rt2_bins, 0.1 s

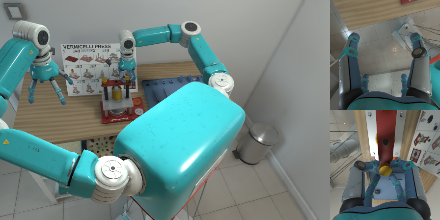R 482 -170 247, 0 0 -100, 23 -97 0, 36, tips 0 -25 124, 25 0 123, 0 25 123, -25 0 123. L 449 207 410, 0 0 -100, 0 -100 0, 126, tips 0 73 123, 73 0 123, 0 -73 123, -73 0 123. Base. Camera -186 401 973, 39 -56 -73, -73 -67 12

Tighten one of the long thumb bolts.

0 128 128 128 128 128 170 181 128 128 128 128 128 128 128 128 128 128 128 128 128 128 128 128 128 128 0 128 128 128 128 128 128 128 128 128 128 128 128 128 128 128
